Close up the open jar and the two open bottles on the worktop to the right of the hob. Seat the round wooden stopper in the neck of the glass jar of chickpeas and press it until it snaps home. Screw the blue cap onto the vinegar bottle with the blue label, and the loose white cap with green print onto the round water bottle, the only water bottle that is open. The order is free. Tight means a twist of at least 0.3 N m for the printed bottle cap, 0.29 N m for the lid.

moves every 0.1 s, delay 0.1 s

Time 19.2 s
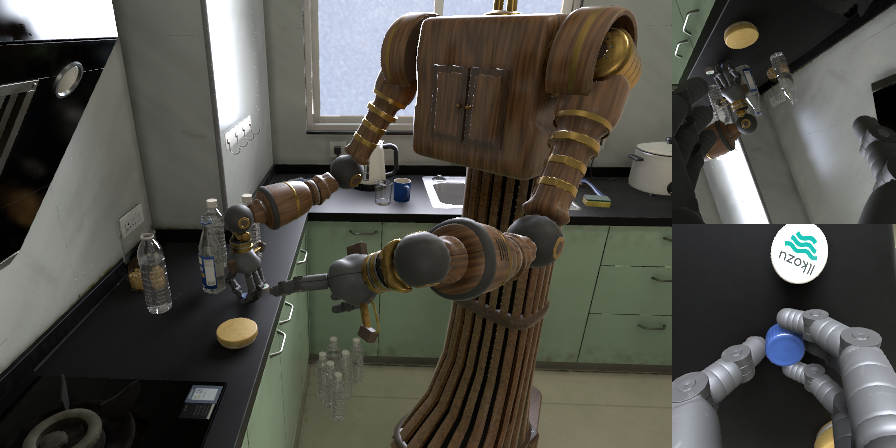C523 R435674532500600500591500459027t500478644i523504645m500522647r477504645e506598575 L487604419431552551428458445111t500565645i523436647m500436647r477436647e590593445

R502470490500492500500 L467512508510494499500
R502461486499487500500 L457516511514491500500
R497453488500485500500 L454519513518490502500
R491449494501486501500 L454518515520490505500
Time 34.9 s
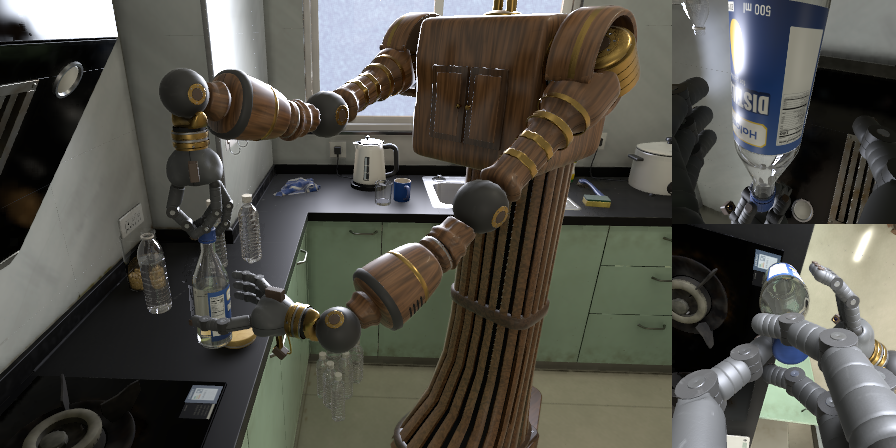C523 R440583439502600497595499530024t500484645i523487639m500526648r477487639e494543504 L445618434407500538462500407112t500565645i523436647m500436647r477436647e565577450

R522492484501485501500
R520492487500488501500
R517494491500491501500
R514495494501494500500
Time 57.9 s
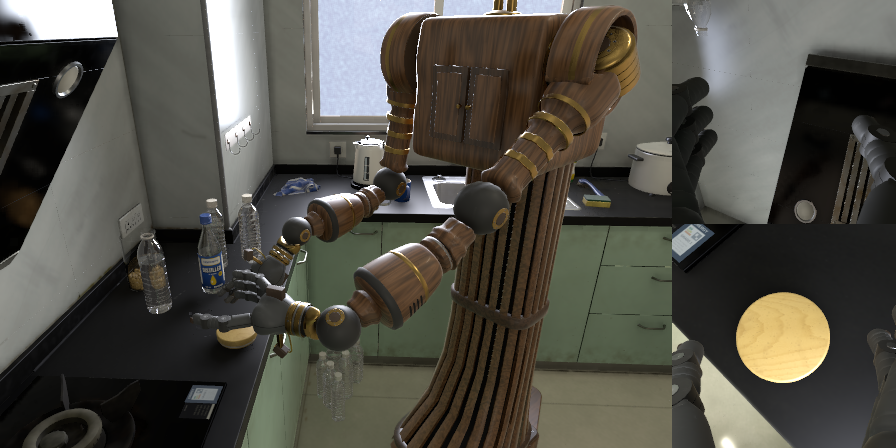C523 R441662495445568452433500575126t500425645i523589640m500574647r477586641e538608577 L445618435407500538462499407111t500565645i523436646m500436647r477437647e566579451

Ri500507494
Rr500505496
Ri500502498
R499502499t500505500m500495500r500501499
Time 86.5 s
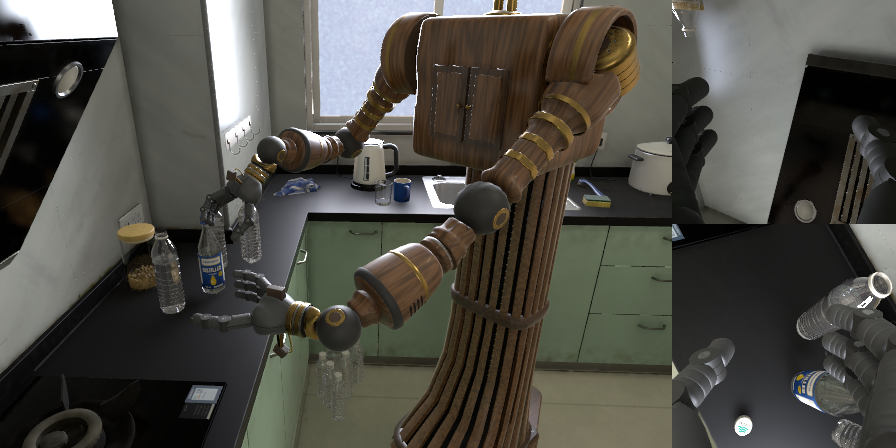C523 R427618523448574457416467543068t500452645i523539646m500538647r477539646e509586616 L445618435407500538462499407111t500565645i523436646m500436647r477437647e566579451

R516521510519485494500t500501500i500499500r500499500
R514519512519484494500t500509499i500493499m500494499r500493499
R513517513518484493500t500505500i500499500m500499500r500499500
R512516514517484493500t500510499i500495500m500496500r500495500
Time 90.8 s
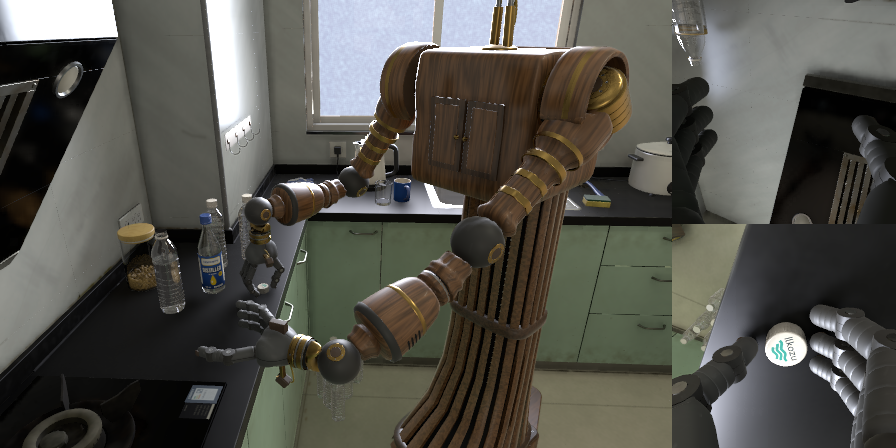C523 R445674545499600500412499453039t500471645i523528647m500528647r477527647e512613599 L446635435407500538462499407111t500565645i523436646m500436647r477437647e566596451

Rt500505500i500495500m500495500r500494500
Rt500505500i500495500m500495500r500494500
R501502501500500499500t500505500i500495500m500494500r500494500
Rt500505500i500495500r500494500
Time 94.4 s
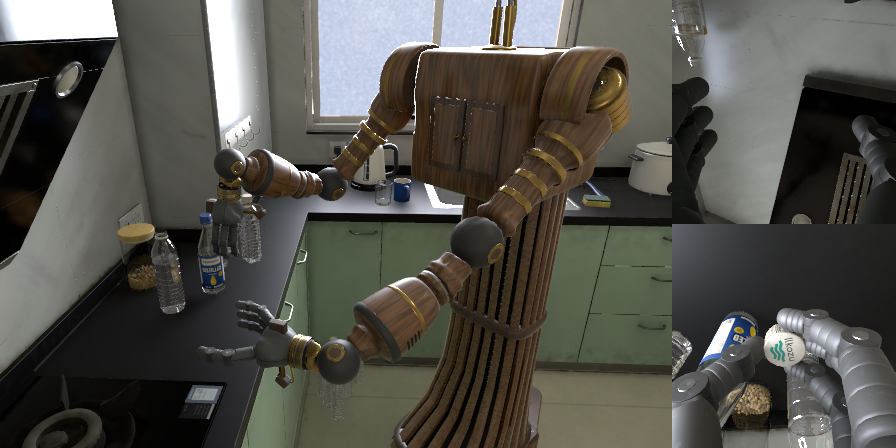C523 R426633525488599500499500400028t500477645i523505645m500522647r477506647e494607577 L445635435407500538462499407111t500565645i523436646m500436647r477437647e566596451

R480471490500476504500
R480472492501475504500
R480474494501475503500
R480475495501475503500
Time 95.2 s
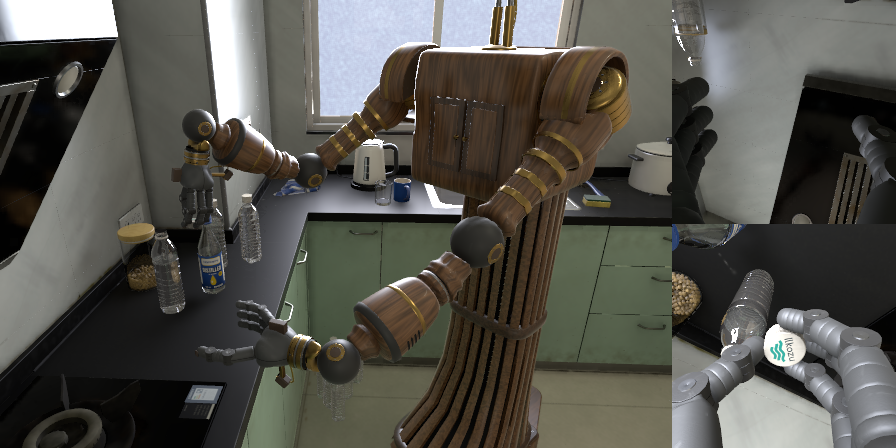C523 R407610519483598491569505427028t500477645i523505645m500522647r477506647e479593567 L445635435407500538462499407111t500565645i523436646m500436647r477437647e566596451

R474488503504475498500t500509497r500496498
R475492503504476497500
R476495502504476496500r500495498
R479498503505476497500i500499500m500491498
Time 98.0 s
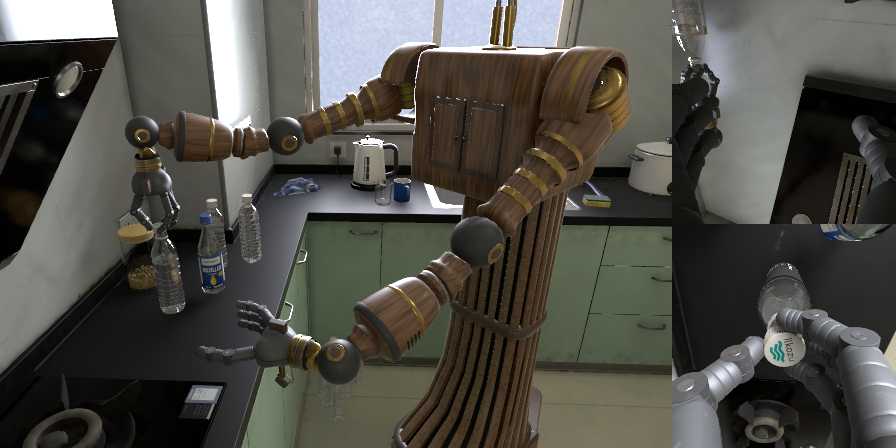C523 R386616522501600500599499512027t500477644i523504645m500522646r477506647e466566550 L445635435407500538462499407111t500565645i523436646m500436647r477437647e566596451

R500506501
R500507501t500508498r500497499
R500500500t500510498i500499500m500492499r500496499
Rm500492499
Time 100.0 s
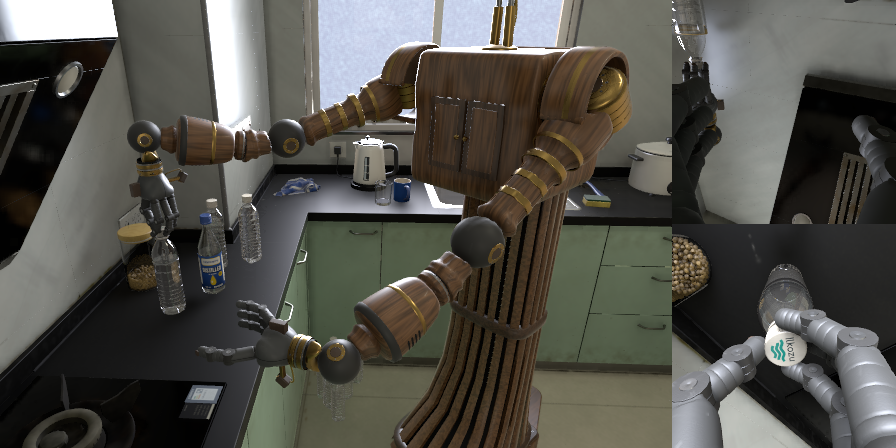C523 R386618522500600500579500438027t500478645i523503645m500523647r477504646e467568551 L446635435407500538462499407111t500565645i523436646m500436647r477437647e566596451

R500503501501535499500
R501503500500535500500
R501503501500535500500
R500503501500535500500
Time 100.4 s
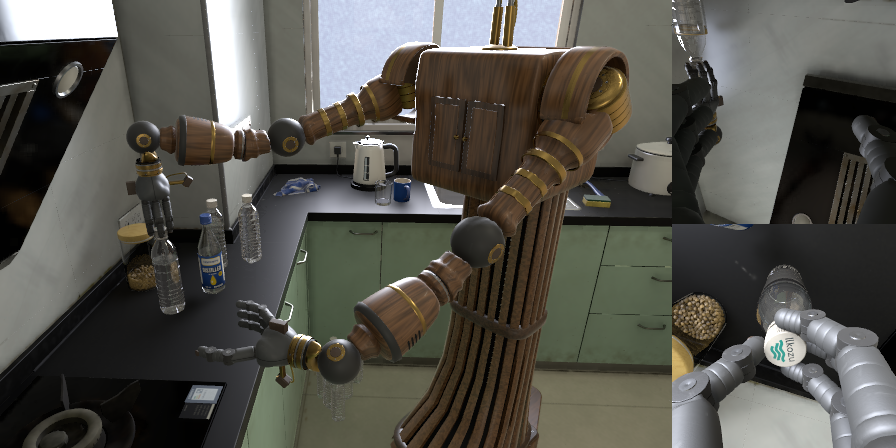C523 R386618522500600500536500407027t500478644i523503645m500522647r477503645e467567550 L446635435407500538462499407111t500565645i523436646m500436647r477437647e566596451

R500503500500534500500
R500503500501534500500
R500503500501535500500i500499499m500490497r500499500
R500502500500535500500
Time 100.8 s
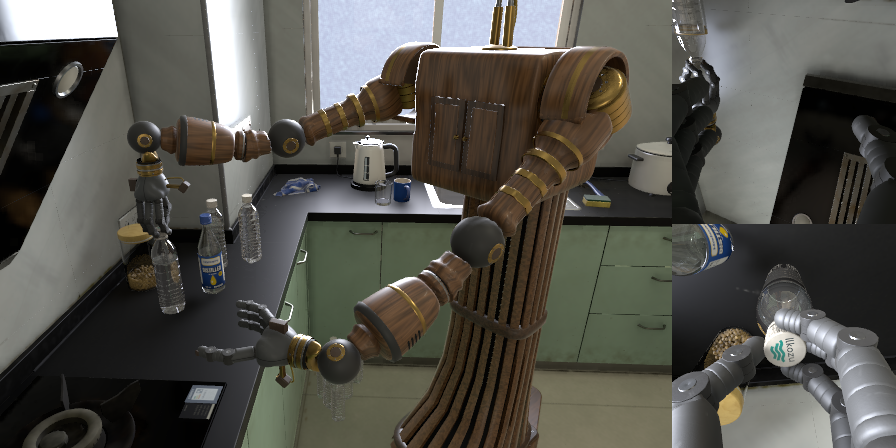C523 R386618522500600500484500401027t500478644i523503645m500522647r477503645e467567550 L446635435407500538462499407111t500565645i523436646m500436647r477437647e566596451

R500503500500534500500
R500503500500534499500
R501502500500535499500
R501502500500535500500
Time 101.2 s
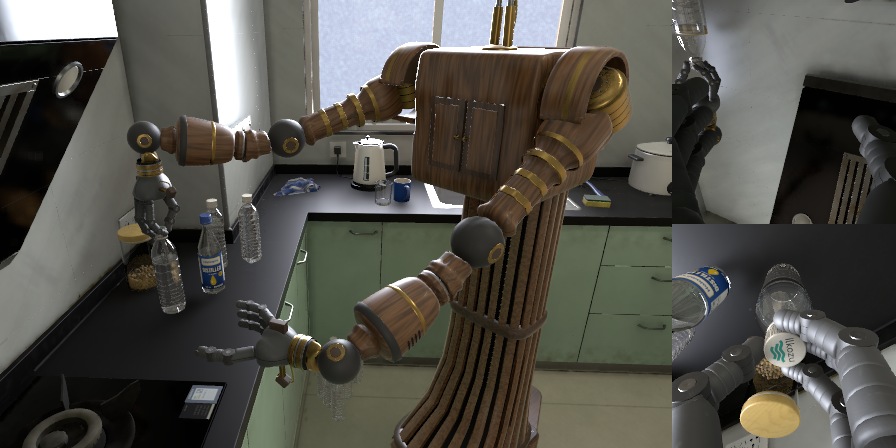C523 R386618522500600500436500423027t500478644i523502644m500522646r477504646e466567550 L446635435407500538462499407111t500565645i523436646m500436647r477437647e566596451

R500502500500535500500
R499503501500535500500
R500502501500534500500
R500502501501534500500
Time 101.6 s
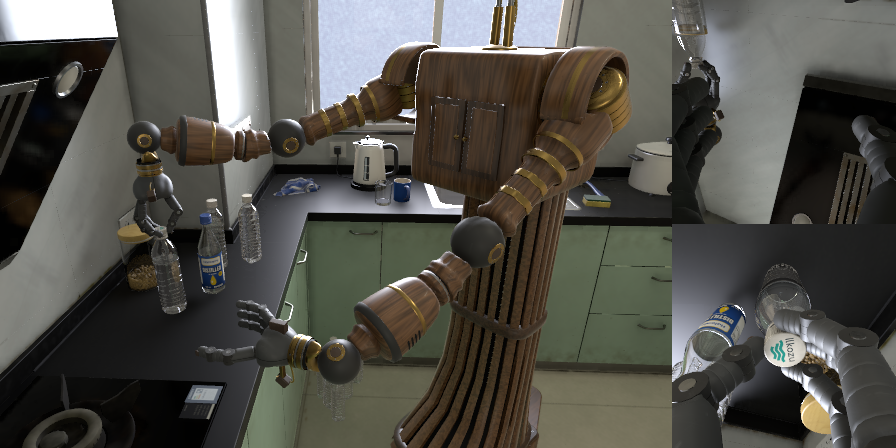C523 R386618522500600500405500467027t500478644i523502644m500522647r477504646e467567550 L446635435407500538462499407111t500565645i523436646m500436647r477437647e566596451

R500502501501535500500
R500502500500535500500
R500502500500535500500
R500502501500535500500
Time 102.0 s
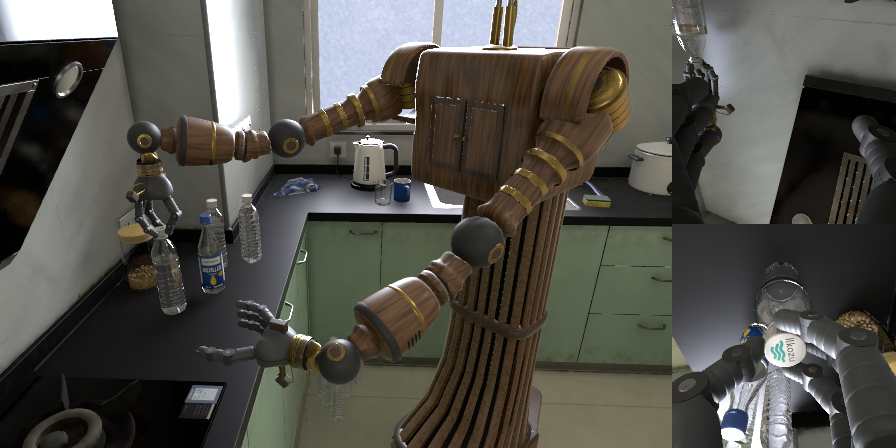C523 R386618522500600500402500520027t500478644i523502644m500522647r477504646e467568550 L446635435407500538462499407111t500565645i523436646m500436647r477437647e566596451

R500502501500535500500
R500502501500534500500
R500502501500534500500
R500502501500534500500
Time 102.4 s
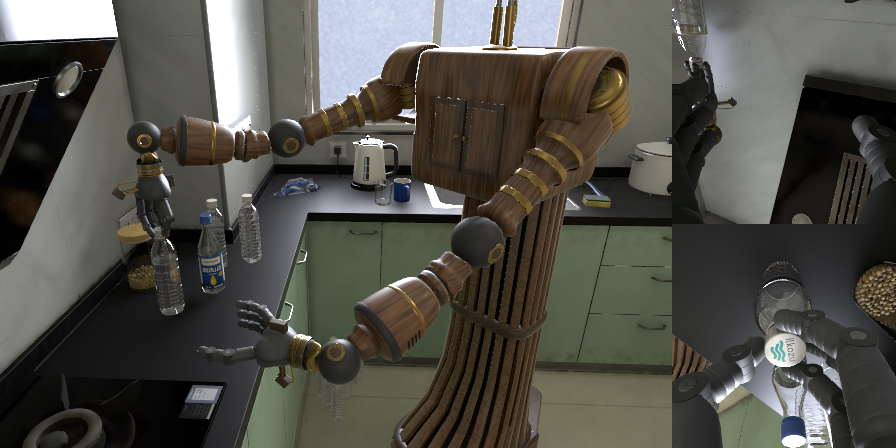C523 R386618522500600500426500567027t500478644i523502644m500522647r477504646e467568550 L446635435407500538462499407111t500565645i523436646m500436647r477437647e566596451

R500502501500531500500
R500502501501525500500
R500502501501514500500
hold
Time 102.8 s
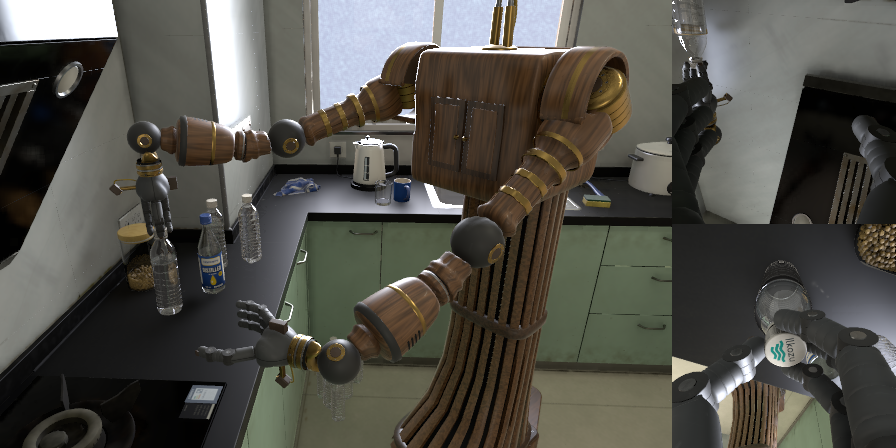C523 R386618522500600500464500593027t500478644i523502644m500522647r477504646e467567550 L445635435407500538462499407111t500565645i523436646m500436647r477437647e566596451

hold
hold
hold
hold
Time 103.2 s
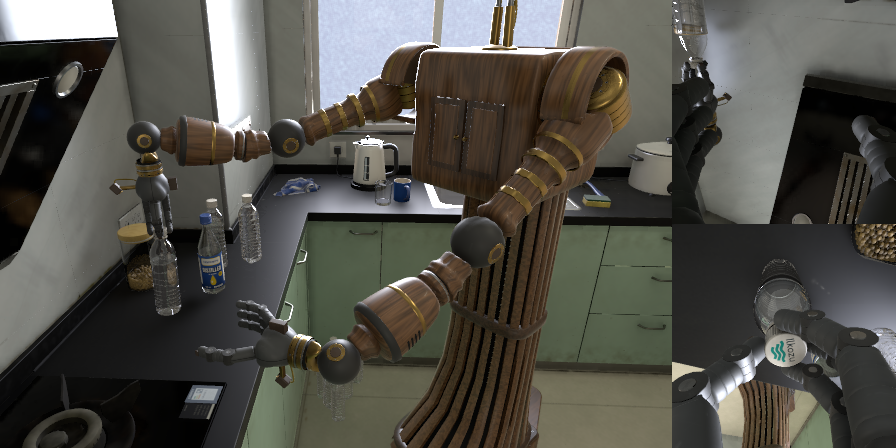C523 R386618522500600500467499595027t500478644i523502644m500523647r477504646e467567550 L446635435407500538462499407111t500565645i523436646m500436647r477437647e566596451

hold
hold
R501502501500500499500
hold
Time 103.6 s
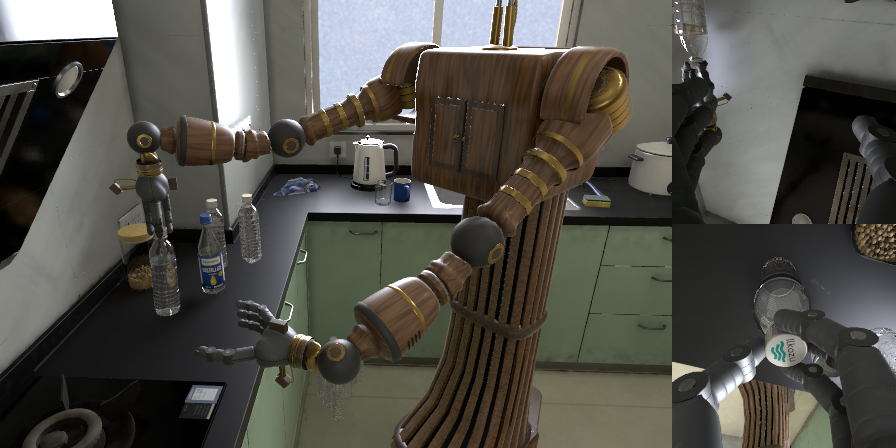C523 R386618522500600500467499595026t500478644i523502644m500523647r477504646e467567550 L446635435407500538462499407111t500565645i523436646m500436647r477437647e566596451

hold
R500503501500499500500
hold
hold
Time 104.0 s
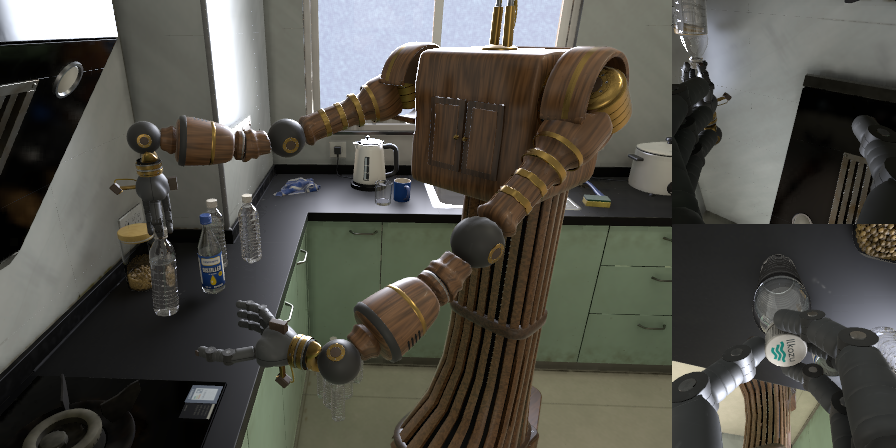C523 R386618522500600500468500595026t500478644i523502644m500523647r477504646e467567550 L446635435407500538462499407111t500565645i523436646m500436647r477437647e566596451

Ri500501501m500489497
hold
hold
hold
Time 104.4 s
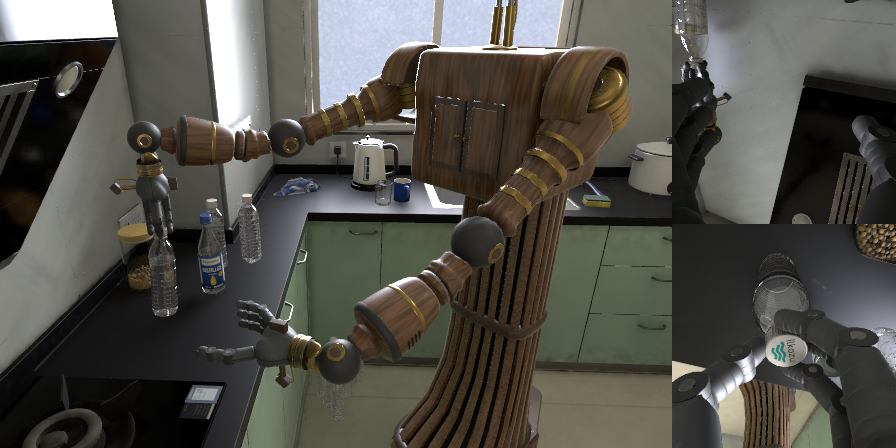C523 R386618522500600500468500595026t500479644i523503644m500523647r477504646e467567550 L446635435407500538462499407111t500565645i523436646m500436647r477437647e566596451

hold
Ri500499500
Rt500511497i500497499m500486496r500497499
R500502500t500521492i500493496m500481493r500491496
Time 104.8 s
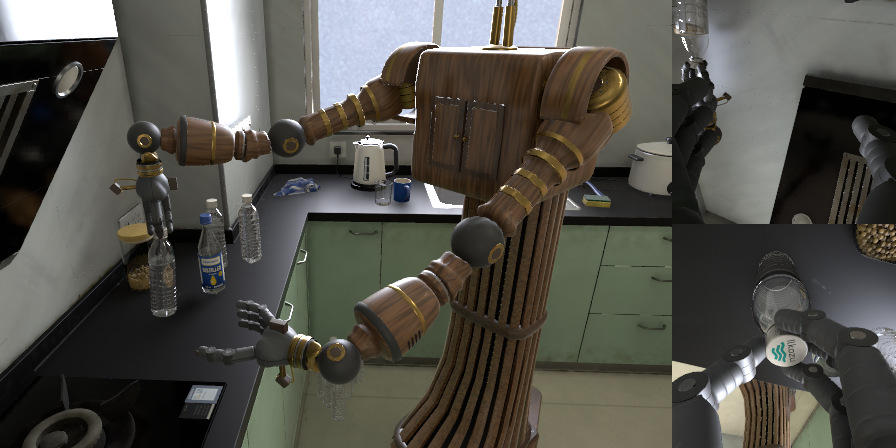C523 R386618522500600500468500595026t500479644i523502645m500523647r477504646e467567550 L446635435407500538462499407111t500565645i523436646m500436647r477437647e566596451

R501502499t500528487i500489494m500477491r500487494
R501502498501499500500t500528486m500476490
R501501498502499500500t500527487i500494498m500473490r500491496
R501499498503499501500t500524488i500498499m500469488r500497499
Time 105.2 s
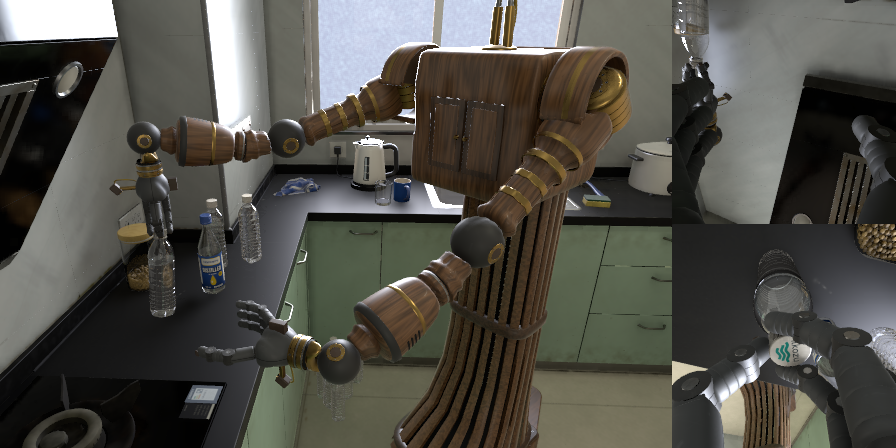C523 R386618521500600500467500595025t500483643i523494640m500526647r477497643e467567550 L445635435407500538462499407111t500565645i523436646m500436647r477437647e566596451

R501496499t500522489i500499500m500466487r500500501
R501491500502499500500m500465486
R500487500502499501500
R501486500
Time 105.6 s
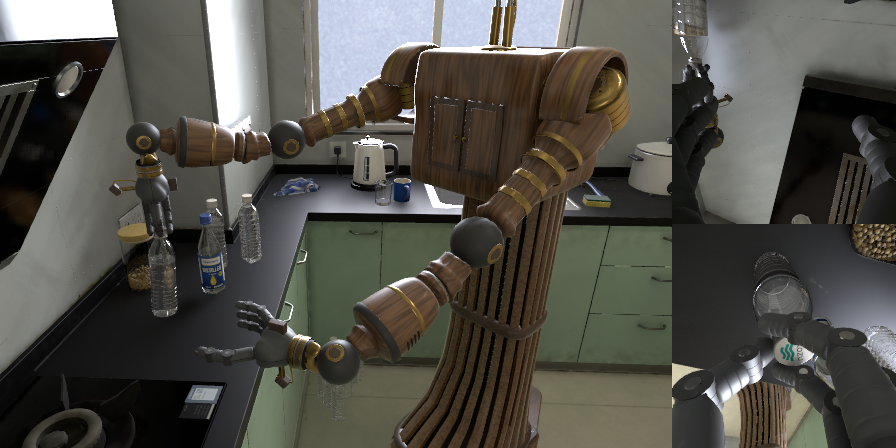C523 R387618521500600504467496594025t500485642i523492639m500528647r477496643e467567549 L445635435407500538462499407111t500565645i523436646m500436647r477437647e566596451

R502489500t500521490i500499500m500468488r500492495
R501493500
R500495500501500500500
hold
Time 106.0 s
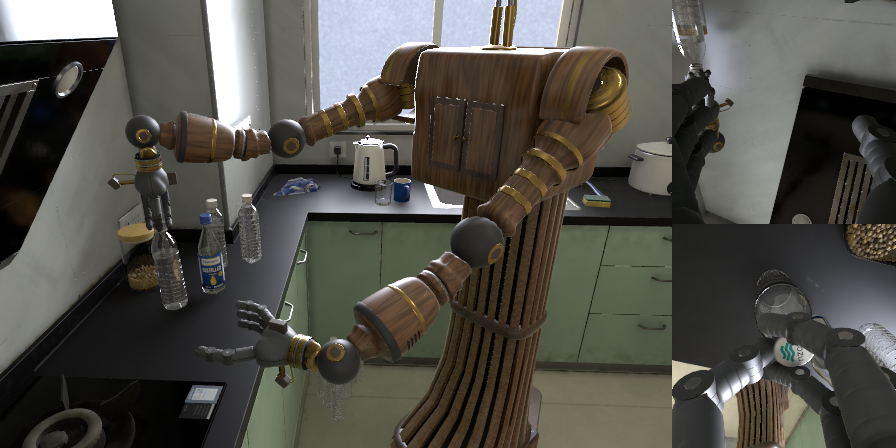C523 R387614521498600505466495594025t500485642i523491639m500528648r477490640e467567548 L445635435407500538462499407111t500565645i523436646m500436647r477437647e566596451

hold
hold
Rm500466487
R502496500
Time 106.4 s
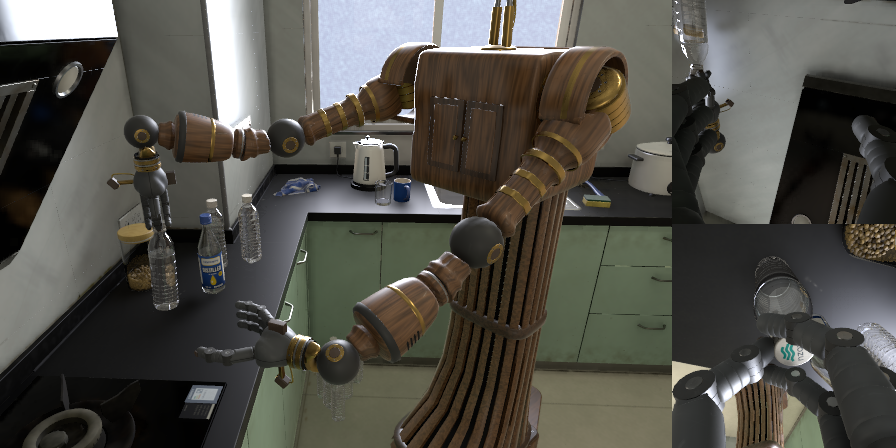C523 R386614521499600506466494594025t500486643i523491639m500528648r477488639e467566548 L445635435407500538462499407111t500565645i523436646m500436647r477437647e566596451

R502496500
hold
hold
hold
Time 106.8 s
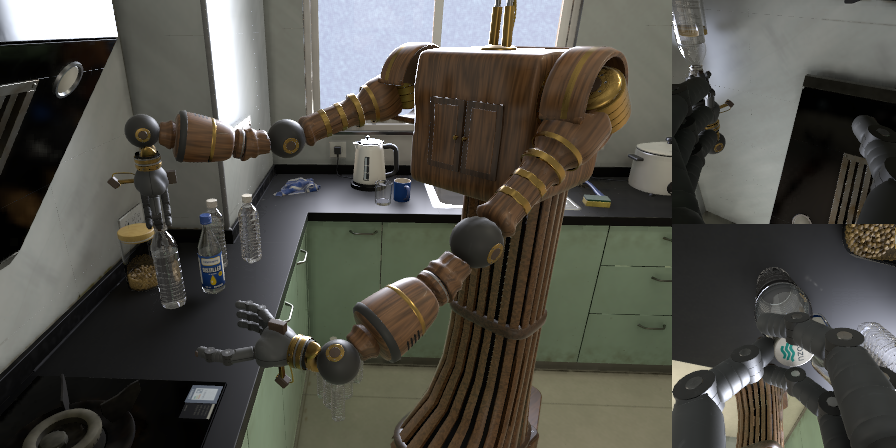C523 R387613520498600506466494594025t500486643i523491639m500528648r477488639e467567548 L445635435407500538462499407111t500565645i523436646m500436647r477437647e566596451

hold
hold
Rt500520491
hold
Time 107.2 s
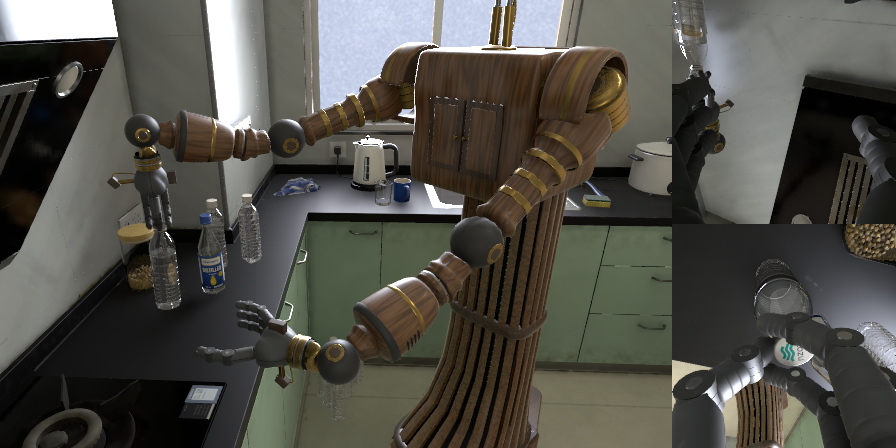C523 R387613520499600506466494594025t500486643i523491639m500528648r477488639e467567548 L445635435407500538462499407111t500565645i523436646m500436647r477437647e566596451

hold
hold
hold
hold
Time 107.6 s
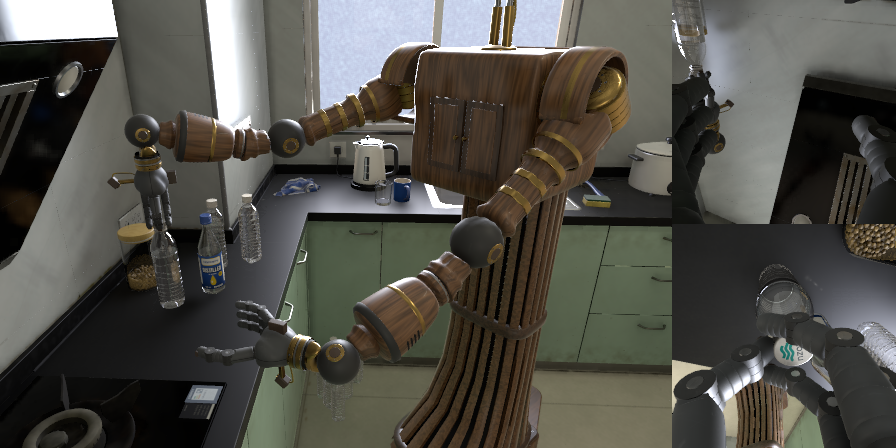C523 R387613521499600506466494594025t500485643i523491639m500528648r477488639e467567548 L445635435407500538462499407111t500565645i523436646m500436647r477437647e566596451

hold
hold
hold
Ri500499500m500465486
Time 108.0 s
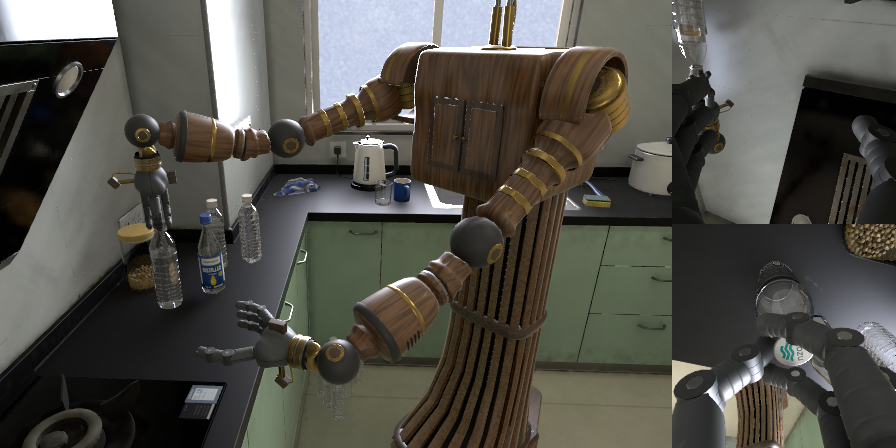C523 R387613521499600506466494594025t500485643i523491639m500528648r477488639e467567548 L445635435407500538462499407111t500565645i523436646m500436647r477437647e566596451

hold
hold
hold
hold
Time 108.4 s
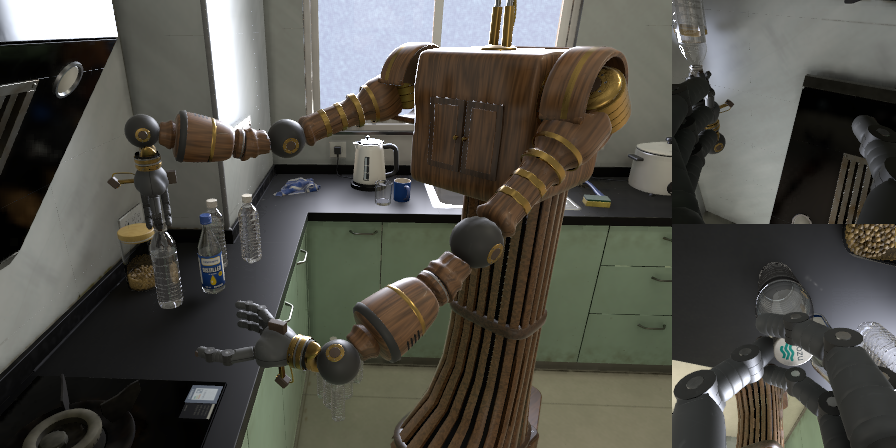C523 R387613521499600506466494594025t500485643i523490639m500528648r477488639e467567548 L445635435407500538462499407111t500565645i523436646m500436647r477437647e566596451

hold
hold
hold
hold
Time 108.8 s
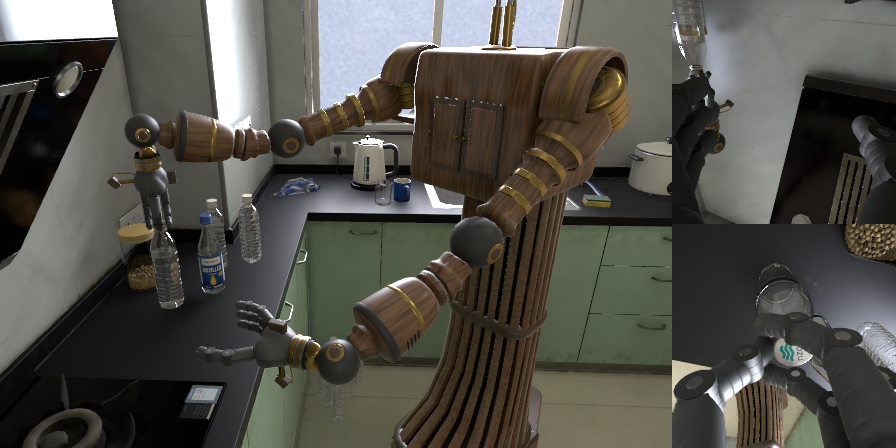C523 R387613521499600506466494594025t500485643i523490639m500528648r477488639e467567548 L445635435407500538462499407111t500565645i523436646m500436647r477437647e566596451

hold
hold
hold
hold
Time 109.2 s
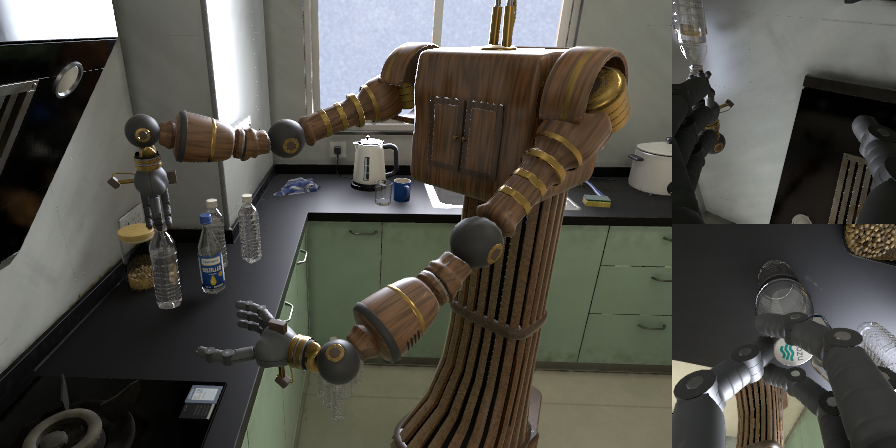C523 R387613521499600506466494594025t500485643i523490639m500528648r477488639e467567548 L445635435407500538462499407111t500565645i523436646m500436647r477437647e566596451

hold
hold
hold
R502496499500499500500
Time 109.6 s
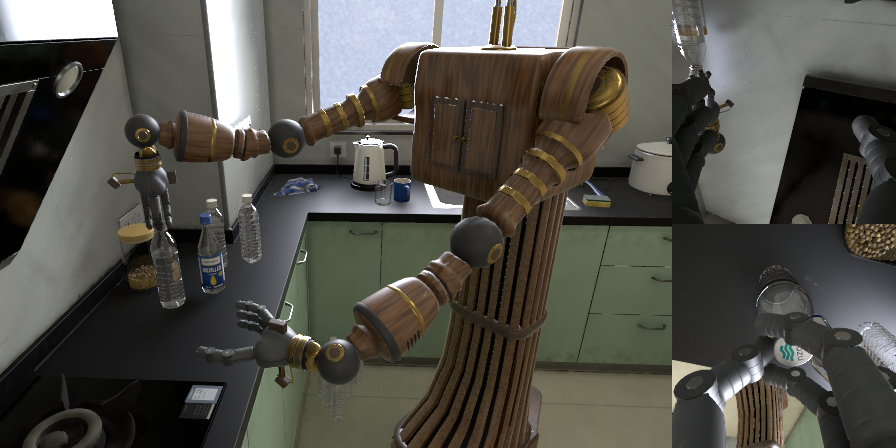C523 R387613521499600506466494594025t500485643i523490639m500528648r477488639e467567548 L445635435407500538462499407111t500565645i523436646m500436647r477437647e566596451

R502495499500497500500
R502494497500495500500
R503493496500492500500t500520491m500464485r500499500
R504492494500488500500
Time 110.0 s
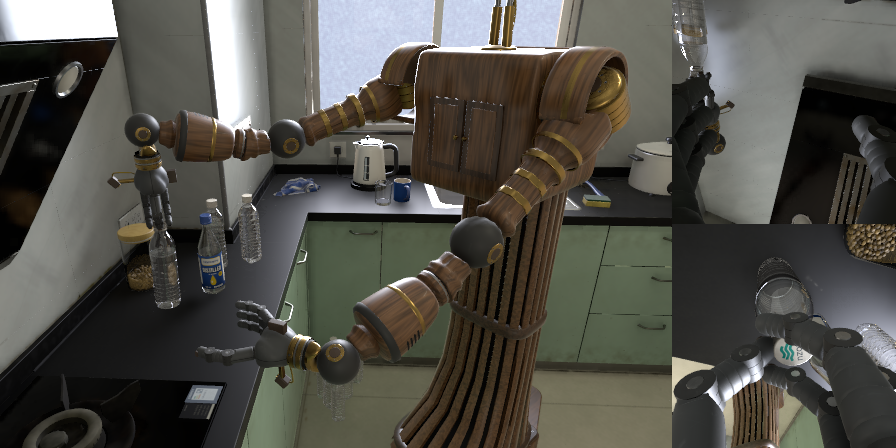C523 R387612520499600506462494592025t500485643i523490639m500528648r477488639e467567548 L445635435407500538462499407111t500565645i523436646m500436647r477437647e566596451

R505492493500486499500
R506492492500483499500
R507491490500480499500
R507492488501477499500
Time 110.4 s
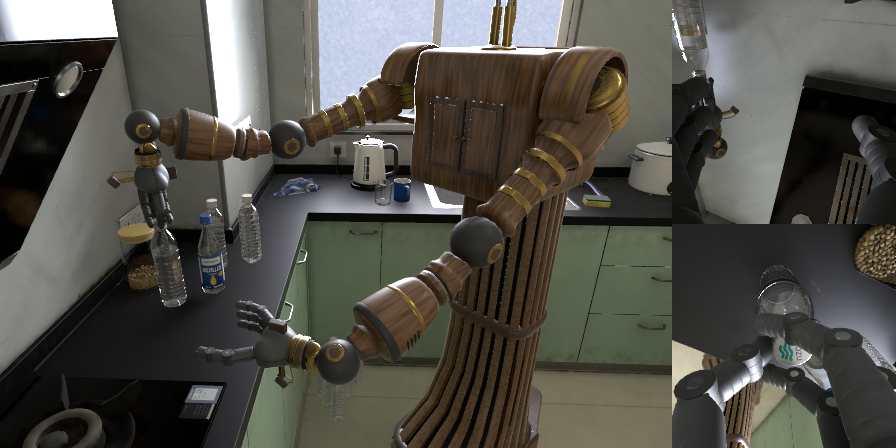C523 R389610517498600506443494582025t500484644i523490639m500527648r477487639e468568546 L445635435407500538462499407111t500565645i523436646m500436647r477437647e566596451

R507493487501476498500
R508494487500475498500
R508494488500475498500
R508495487500475498500
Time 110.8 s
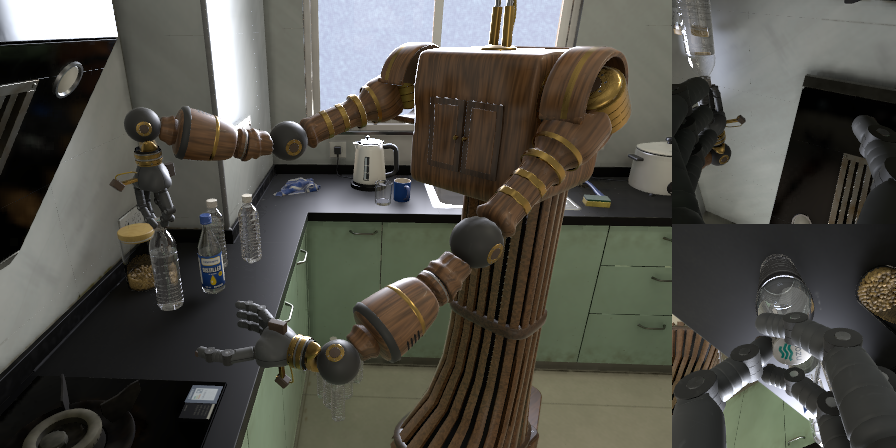C523 R392608511499600506417496555025t500484644i523490639m500527648r477487639e469568543 L445635435407500538462499407111t500565645i523436646m500436647r477437647e566596451

R508494486500476499500
R508494486500476499500
R509494485500475498500
R510494484500475498500
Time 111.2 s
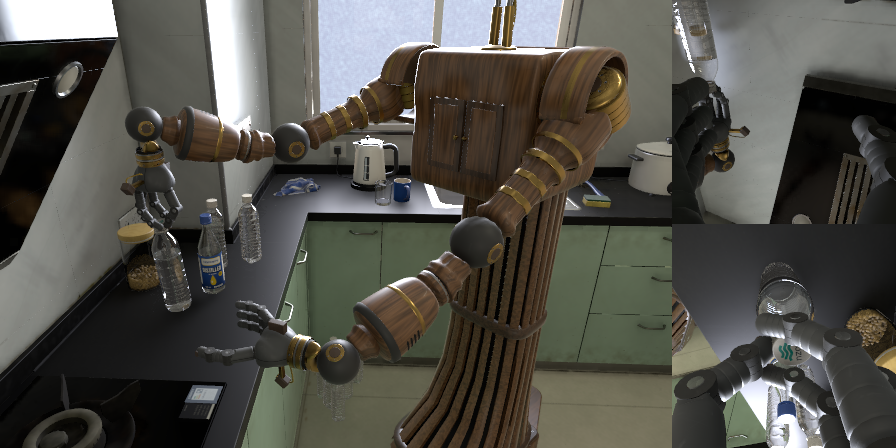C523 R395607505499600506402498520025t500484644i523490639m500527648r477487639e470568539 L445635435407500538462499407111t500565645i523436646m500436647r477437647e566596451

R510495484500475499500
R510495484500475499500
R511495484500476498500
R511495483500476498500
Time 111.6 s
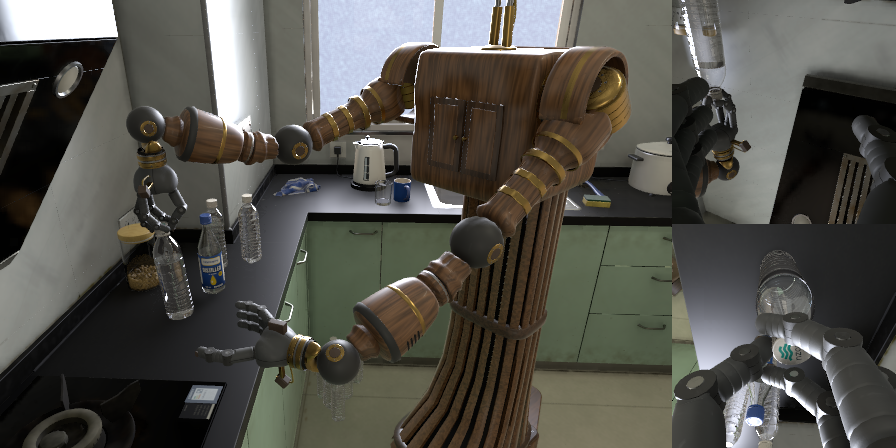C523 R399605498499600506402500481025t500484644i523490639m500527648r477487639e472568535 L445635435407500538462499407111t500565645i523436646m500436647r477437647e566596451

R511496483500475499500
R512496484499475499500
R512496484500475499500i500499500m500464484
R511496484500475499500
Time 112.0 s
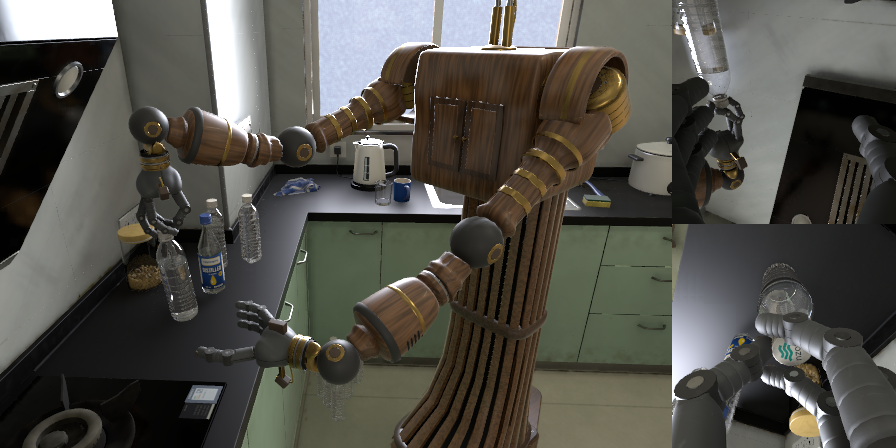C523 R404604490499600505416502445025t500484644i523490639m500527647r477487639e475569531 L445635435407500538462499407111t500565645i523436646m500436647r477437647e566596451

R511495483500475499500
R511495484500475499500
R511496485500475499500
R510496486500476499500
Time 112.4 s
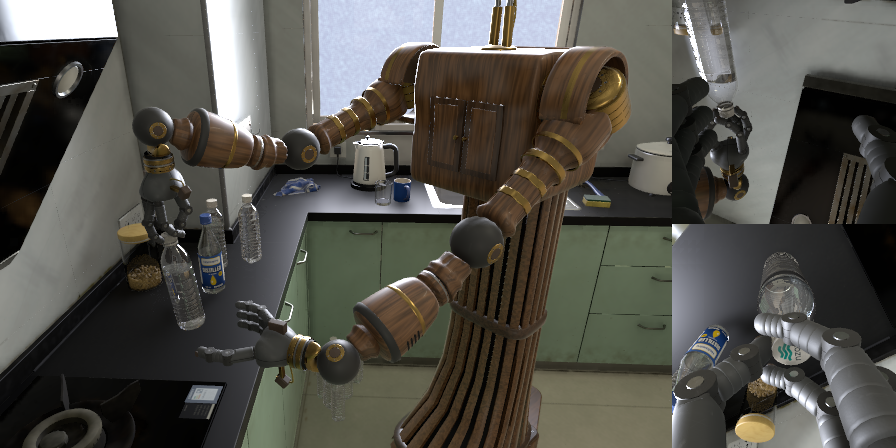C523 R408604482499600505444503418025t500484644i523489639m500527647r477487639e477569527 L445635435407500538462499407111t500565645i523436646m500436647r477437647e566596451

R510496486500476499500
R510496485500475499500
R510496485500475499500
R510495485500475499500
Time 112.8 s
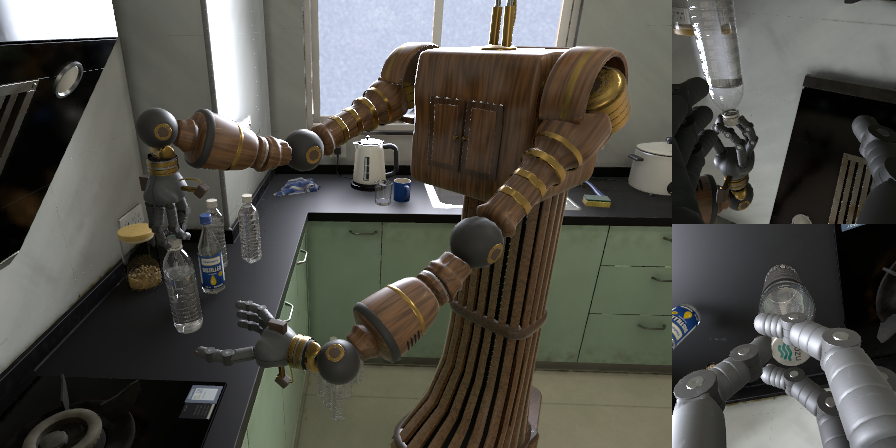C523 R412603476499600504479504402025t500484644i523489639m500527647r477487639e480568523 L445635435407500538462499407111t500565645i523436646m500436647r477437647e566596451

R509495486499475499500
R510495486499475499500
R510495486500476499500
R510495485500476500500
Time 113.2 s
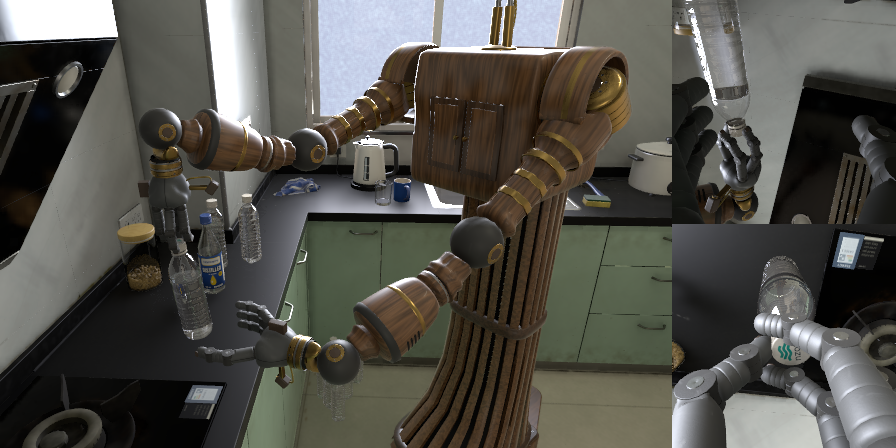C523 R417602469499600503518503402025t500484644i523489639m500527647r477487639e482567519 L445635435407500538462499407111t500565645i523436646m500436647r477437647e566596451

R512495484500475500500
R513495484500475499500
R513495484500475499500
R513496484500475500500
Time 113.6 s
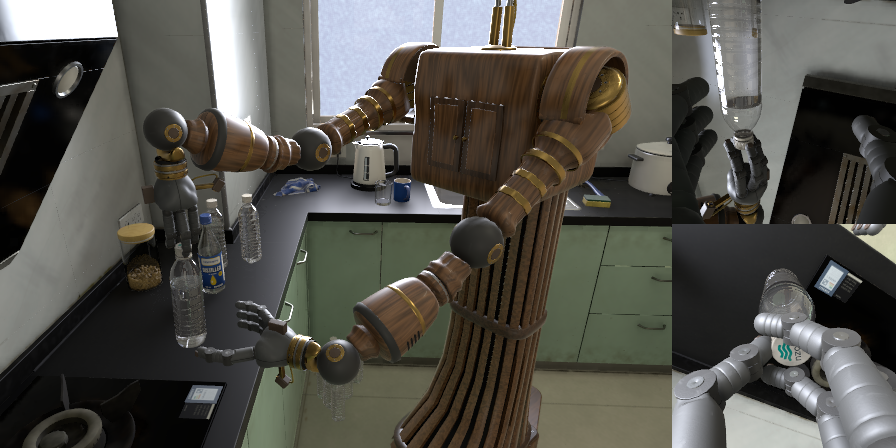C523 R421601462499600502553503415025t500484644i523489639m500527647r477487639e484566515 L445635435407500538462499407111t500565645i523436646m500436647r477437647e566596451

R513496484499475500500
R514495484499475500500
R514495484500476500500
R515496484500476500500
